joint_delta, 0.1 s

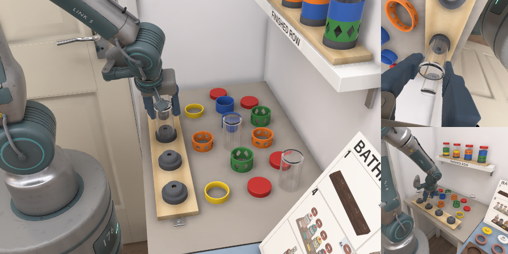R joints -24 -6 143 35 46 -107, 258 210 95, -11 39 -91, -96 -27 0, 47. Torso joints 33. Camera 509 -570 639, -16 79 -59, 99 16 -5

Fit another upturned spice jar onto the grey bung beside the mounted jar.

R501518499502503499489 T499
